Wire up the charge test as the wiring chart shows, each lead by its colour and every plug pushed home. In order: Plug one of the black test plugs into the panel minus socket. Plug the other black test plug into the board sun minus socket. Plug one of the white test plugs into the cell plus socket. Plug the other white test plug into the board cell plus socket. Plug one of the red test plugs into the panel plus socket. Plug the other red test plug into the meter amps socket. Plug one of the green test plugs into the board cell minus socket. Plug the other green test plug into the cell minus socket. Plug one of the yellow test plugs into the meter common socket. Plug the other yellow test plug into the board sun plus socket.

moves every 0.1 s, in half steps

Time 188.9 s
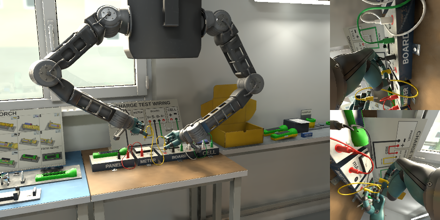C511 R476599607580553528467500594001t519534606i520555609m506546563r490543556e388517530 L496618612414550507495505400002t519467607i519446609m506455562r490457556e601539608

L500506500
L500506500
L500506500
L500506500
L500506500t499493495i503514490
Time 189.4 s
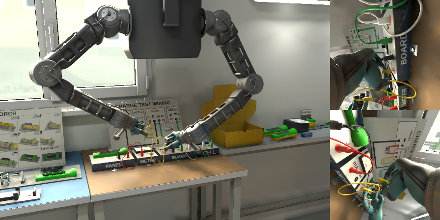C511 R476599607580553528467500594001t519534606i520555609m506546563r490543556e388517530 L496619612414550507495505400002t518467607i519446609m506455562r490457556e600540608

Lt500491494i504516489
Lt500489493i504517487
Lt500487492i504519486
Lt501485491i505520485
L499504498503500501500t501483490i505522483
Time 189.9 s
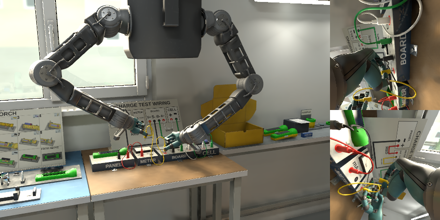C511 R476599607580553528467500594001t519534606i520555609m506546563r490543556e388517530 L496619612414550507495505400001t518467607i519446609m506455562r490457556e600540608

R500500500 L498510497507500501500
L500514496510500501500
L502514495509500504500t503481488
L502512495509500504500
L499512494510500497500
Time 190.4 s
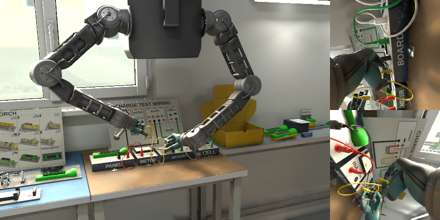C511 R476599607580553528467500594001t519534606i520555609m506546563r490543556e388517530 L496621612413547511495513401001t517467607i519446609m506455562r490457556e597541607

L497512495506500490500
Rt499510496i500490494 L496512497496502489500
L496512500487502493500
L498514501485500502500
L501514502491500508500
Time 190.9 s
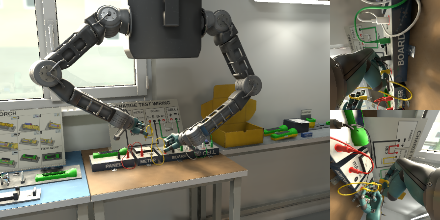C511 R476599607580553528467500594001t517534607i518555608m506546563r490543556e388517530 L496621612416553510495511401001t516466607i519446609m506455563r490457556e598541607

L503516498499500514500
L503516496504500511500
L500514496504500500500
L498508497505500493500
hold
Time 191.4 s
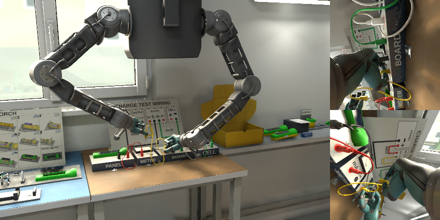C511 R476599607580553528467500594001t517534607i519555608m506546563r490543556e388518530 L496622612413549510494511401001t516466607i519446609m506455563r490457556e597541607

L498508497
hold
hold
L499504498501500502500t504483490i505520485m500501501
L498500501t502491494i502509492m500500503r500502504
L498496501t502501499i500494498m500503507r500503507
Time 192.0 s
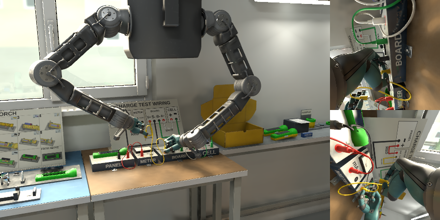C511 R476599607580553528467500594001t517534607i519555608m506546563r490543556e388518530 L496622612413549511495512401001t517466606i520445608m506455565r490458558e597541607

R500500500500498500500 L501494502t501506501i499488499m500502509r500503509
R503504501504494500500 L511486503t500508502i497488500m500501508r500501506
R506508499508488498500 L523478501t499507502
R512512498511482496500 L535464492496500500500t500502499i499498500m500499502
R516516496513476495500 L540450489492498498500t500499498
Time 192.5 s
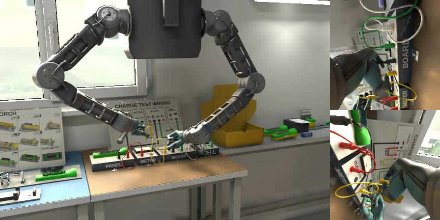C511 R477601607578549539458495591001t517534607i519555608m506546563r490543556e391520529 L501616611413549510495510401015t517474607i518433608m506457574r490460566e603538608

R517518497516472496500 L532440496489490497500i500501500
R517522497516472496500 L520438507489480497500
R516530500514476497500 L503446517492472498500
R514538501512482498500 L490456519495470498500
R513542502506490499500 L485468518496474497500
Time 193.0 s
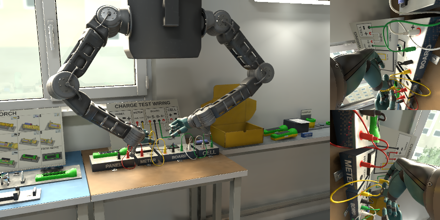C511 R481607607570541559441487579001t517534607i519555608m506546563r490543556e404529527 L504603613415552491513503401013t518473606i518433608m506456574r490460566e616527617

R507542505 L487476514497478499500
R505534504t501510495i502490494 L491484509498486501500
R504522503 L495490507500490500500
R503514498t502513494i503488493 L497492504500494500500
R501510497t502512494i502489493m500500499 L497496504500496500500
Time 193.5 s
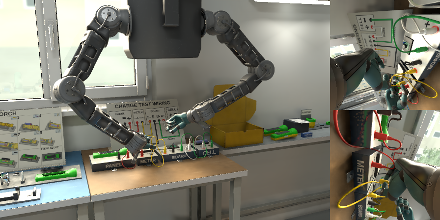C511 R482615608569541560439486578001t517534607i519555608m506546563r490543556e409534530 L502598615417552479525501403013t518473606i518433608m506456574r490460566e618524622

R500506500
Rt502511495i502490494 L500500500
Ri497491494
Ri495492495
hold
